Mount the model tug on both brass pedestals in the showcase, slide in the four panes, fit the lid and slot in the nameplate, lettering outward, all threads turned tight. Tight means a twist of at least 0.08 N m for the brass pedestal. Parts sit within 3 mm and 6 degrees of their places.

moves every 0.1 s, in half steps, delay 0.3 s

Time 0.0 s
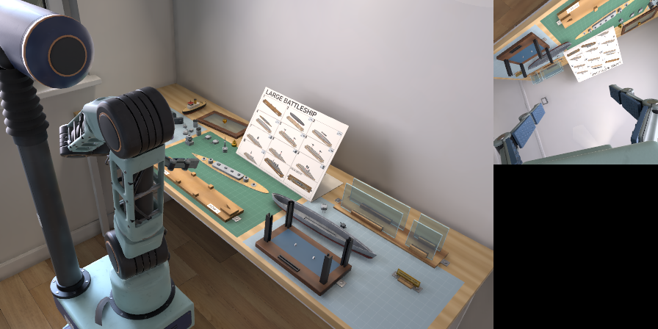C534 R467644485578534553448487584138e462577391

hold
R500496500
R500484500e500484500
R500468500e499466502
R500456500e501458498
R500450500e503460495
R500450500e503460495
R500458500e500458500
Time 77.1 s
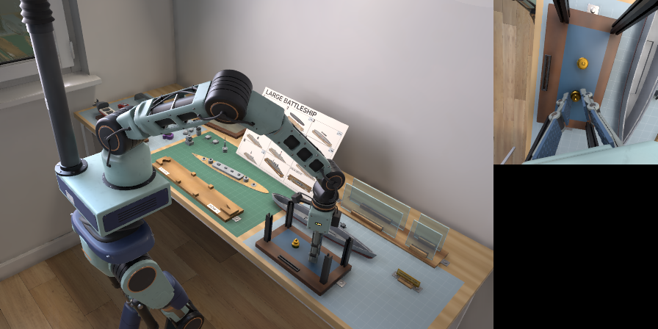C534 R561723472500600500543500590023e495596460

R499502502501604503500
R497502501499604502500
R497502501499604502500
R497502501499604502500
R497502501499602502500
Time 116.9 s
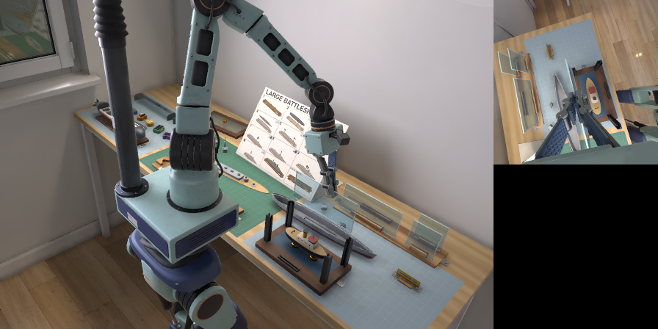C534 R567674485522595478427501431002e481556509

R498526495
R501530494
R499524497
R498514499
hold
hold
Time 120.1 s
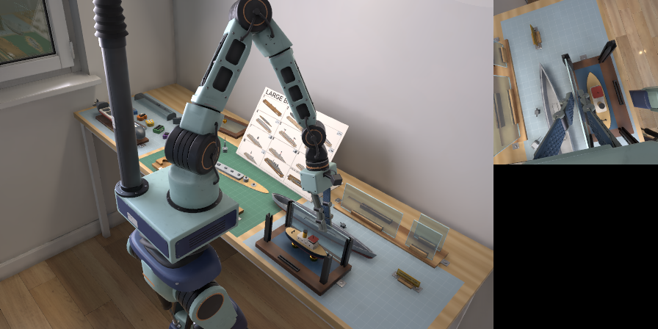C534 R567705484521595478427501431017e505566517

R500476500499500502526
R505452498
R529442505503500499500
R561446509505500496500
R591462514508498493500
R605480517512498491500
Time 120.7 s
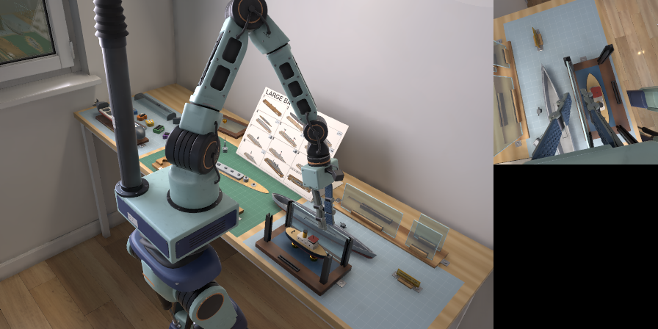C534 R568701484521595478427500431024e501564517

R610492515509498491500
R609498517504498493500
R608502519501498494500
R609502517498500495500
R612502516497500496500
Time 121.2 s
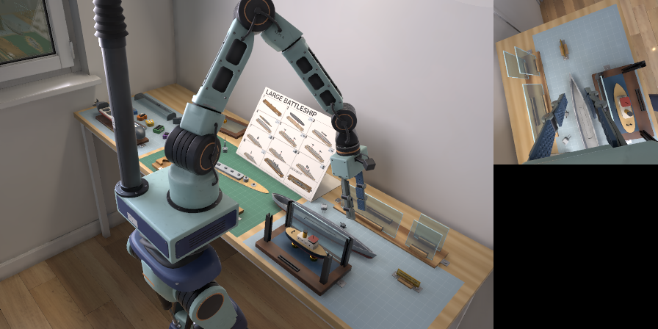C534 R588691487526595485428509431044e509565512

R611504518494500499500
R612502516486502501500
R608502516482504504500
R592502515486502501500
R574502511492500498500
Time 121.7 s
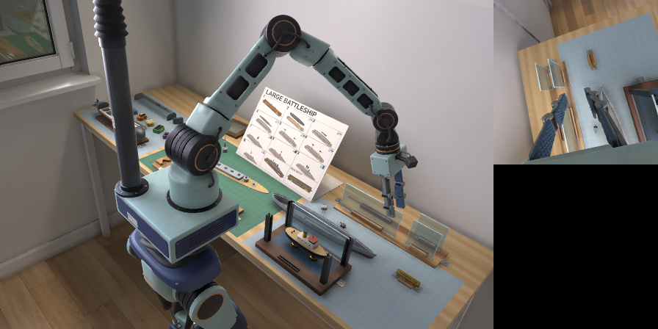C534 R622690491528594483429509430044e527581517

R543498505
R514498503499500497500
R502498501
hold
hold
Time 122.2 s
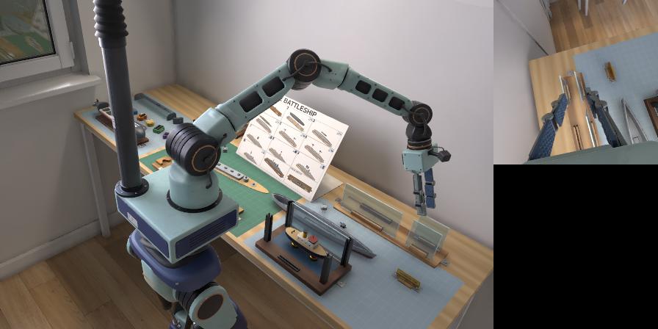C534 R643691494525593472427499431044e541601519

hold
hold
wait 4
R502524485496500503474
R501548473494498506500
R503558474494498506500
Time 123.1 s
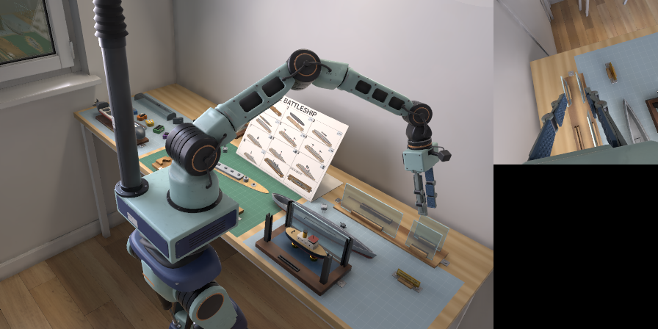C534 R644691494526592472427500431044e541601520

R505552482496500503500
R506548489
R506544494
R503526495
hold
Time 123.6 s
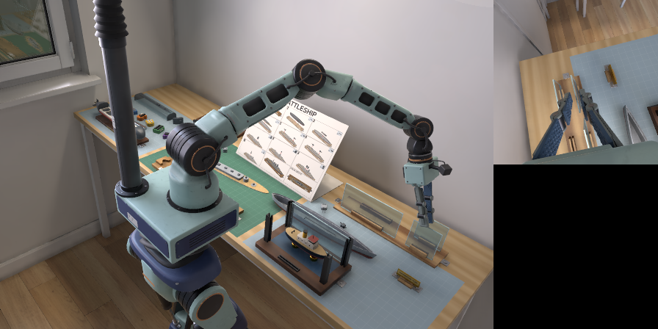C534 R644701489523592468428495431018e545608519

hold
hold
R499500502500500500482
hold
hold
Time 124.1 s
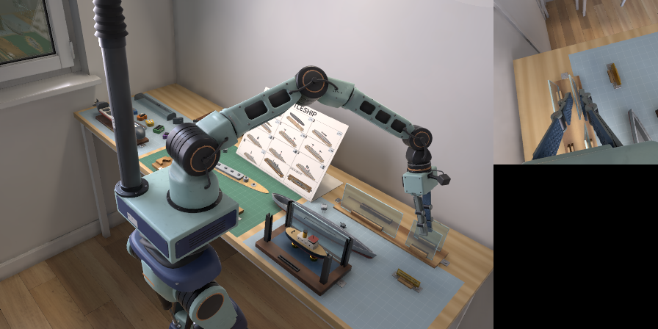C534 R645707488523592468428495431018e547612518

hold
hold
hold
R502480501
R504458502
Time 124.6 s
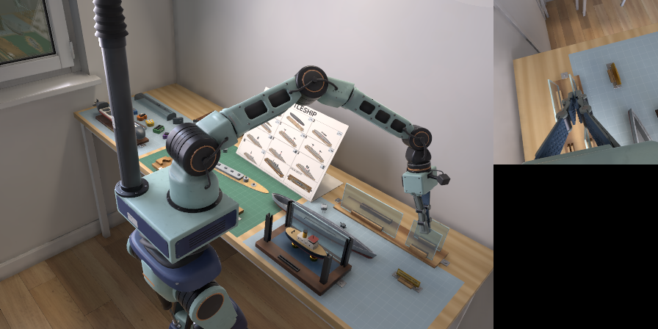C534 R645708488523592468428495431002e547612518

R502436501
R498424499e488466498
R489414494501492503500e480450496
R475414488503480506500
R449424476506464510500
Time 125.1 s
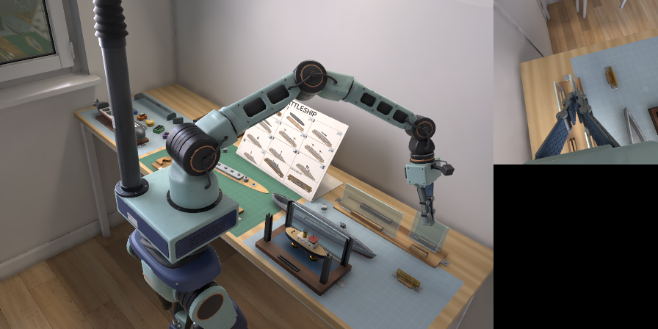C534 R645697488524592468428495431002e546608518

R424438465507450513500
R409456459508444511500
R404470458508442511500
R401484456506440510500
R399494456506440506500
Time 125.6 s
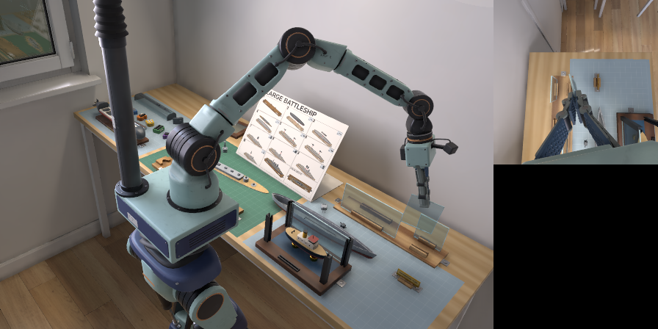C534 R632677482526595480453495412002e535585512

R398500453507440504500
R398500453506440501500
R400500454505440498500
R399500456506440497500
R397500455507440495500
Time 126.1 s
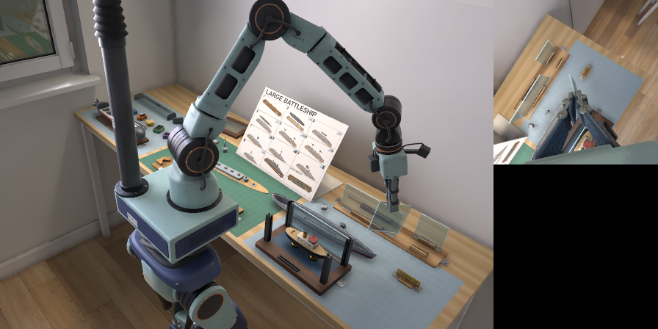C534 R604675471527596501507499400002e516561489

R402500455507442492500
R415500460506450489500
R432500469505460491500
R461500483500476496500
hold
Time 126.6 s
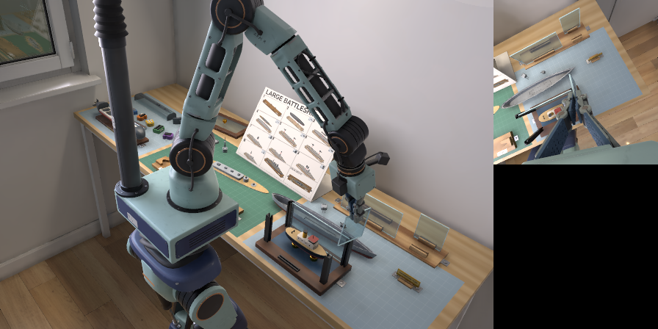C534 R577674459529593522558501418002e498552471

hold
hold
hold
hold
hold
